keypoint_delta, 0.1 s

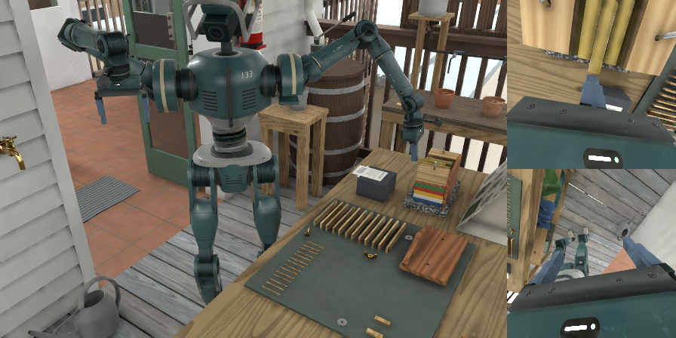R -376 476 1204, 0 100 0, -100 0 -7, 110. L 577 779 1504, 14 99 -10, -53 -1 -85, 0. Base. Camera 920, -1 47 88, 100 3 0

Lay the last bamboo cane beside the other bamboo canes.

L508500495
